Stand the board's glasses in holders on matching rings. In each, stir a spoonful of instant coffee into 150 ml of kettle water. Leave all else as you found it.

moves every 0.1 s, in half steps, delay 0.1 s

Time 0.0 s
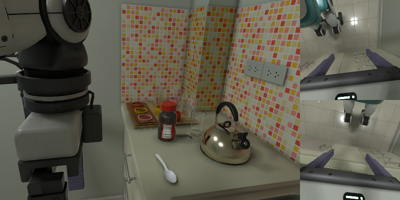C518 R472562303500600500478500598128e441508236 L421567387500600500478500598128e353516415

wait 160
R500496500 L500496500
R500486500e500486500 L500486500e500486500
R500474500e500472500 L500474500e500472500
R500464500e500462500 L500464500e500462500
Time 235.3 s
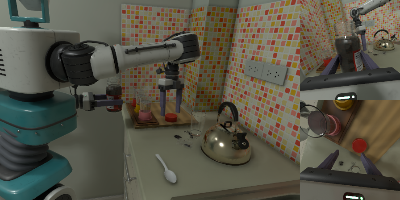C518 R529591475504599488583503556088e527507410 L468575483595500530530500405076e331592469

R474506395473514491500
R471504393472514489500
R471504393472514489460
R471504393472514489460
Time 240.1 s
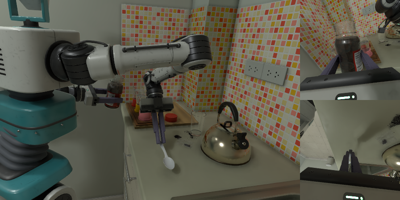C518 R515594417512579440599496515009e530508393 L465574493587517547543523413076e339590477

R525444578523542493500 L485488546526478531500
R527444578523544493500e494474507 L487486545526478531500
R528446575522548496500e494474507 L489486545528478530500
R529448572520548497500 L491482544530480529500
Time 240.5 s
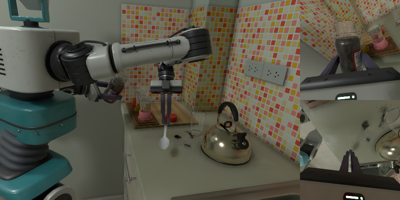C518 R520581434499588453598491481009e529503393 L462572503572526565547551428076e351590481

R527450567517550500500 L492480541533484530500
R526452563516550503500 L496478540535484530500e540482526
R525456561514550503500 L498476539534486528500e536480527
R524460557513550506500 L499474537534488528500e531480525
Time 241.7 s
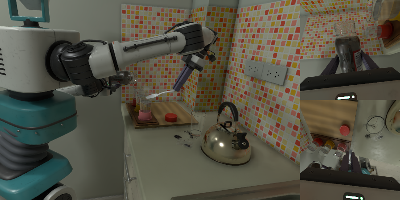C518 R532557473453588504517513402009e527501404 L463555526541496591506600502076e370576496

R485502551495548527500 L503486501508500510500
R480504550494546530500 L502492499505500507500
R480504544493540528500
R480504539494532524500
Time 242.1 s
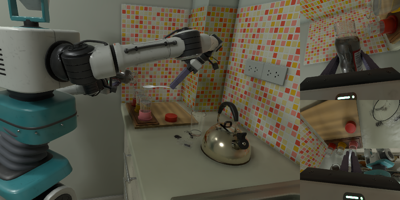C518 R529557484440578520478508403009e527505408 L464552527541493591497600509076e371574498

R485504529497522516500
R489504517497514510500
R494500507
R498500501501502502500
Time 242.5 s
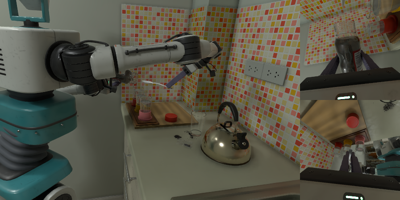C518 R525558490434570529460500408009e527508408 L464552527541493591496600509076e371574498

R500500500
hold
hold
hold
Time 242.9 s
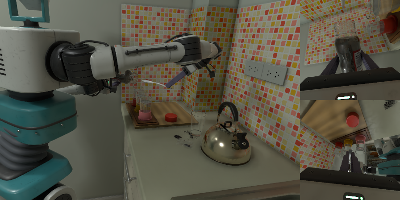C518 R525558491434569530459500409009e528509408 L464552527541493591496600509076e371574498

hold
hold
hold
hold
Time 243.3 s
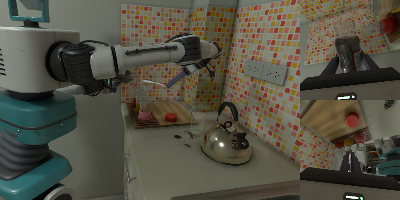C518 R525558491434569529459500409009e528509408 L464552527541493591496600509076e371574498

hold
hold
hold
hold
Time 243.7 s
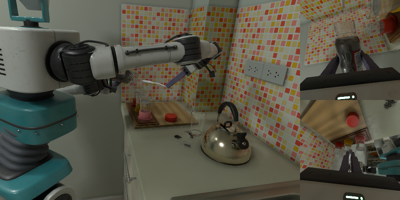C518 R525558491434569529459500409009e528509408 L464552527541493591496600509076e371574498

R493498503
R481496507499500498500
R467494514499500496500
R455492521498500494500
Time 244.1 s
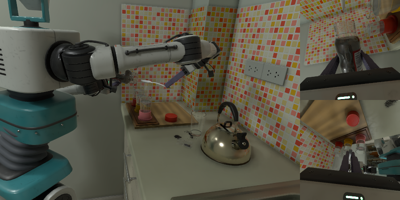C518 R523558491434570529459500409009e528508408 L464552527541493591496600509076e371574498

R441490526498500494500
R434488529498500494500e494474502
R432490530498500494500
R434492529498500494500
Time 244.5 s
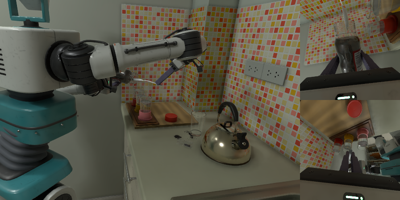C518 R511556497438573528459500409009e527504408 L464552527541493591497600509076e371574498

R438498527498500494500
R441502526499500496500
R449506523499500496500
R455508521
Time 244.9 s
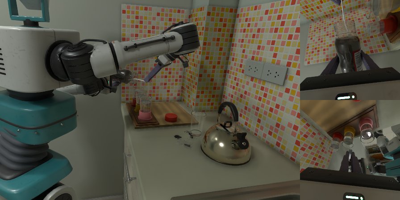C518 R497556503441576526459500409009e525500411 L464552527541493591496600509076e371574498

R459506517
R465504515
R471502513499500503500
R474500510500500504500
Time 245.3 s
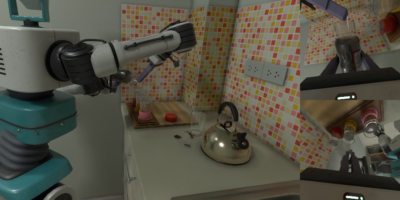C518 R488557507442577526459500409009e523499415 L464552527541493591496600509076e371574498

R482500509500500511500
R488500507500500517500
R493498505498498522500 L500498500
R500498500498498524500
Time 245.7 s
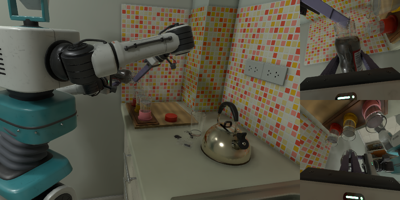C518 R483557509436572526459496409009e523502417 L464552527541493591496600509076e371574498

R504498499499500522500
R511500494504500518500
R518500491511502507500
R527502488516504496500
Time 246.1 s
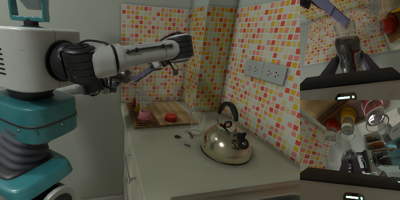C518 R484557509425561525461490408009e524508418 L464552527541493591497600509076e371574498

R534502483519504489500
R537504480522504483500
R539504479515504484500e512490453
R542504480507502489500e505490474
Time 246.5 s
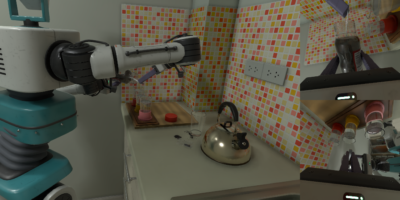C518 R491558506430562536458506409009e528509407 L464552527541493591496600509076e371574498

R542502480494500496500
R545502479485498501500
R549504477484498504500
R549504477488498502500
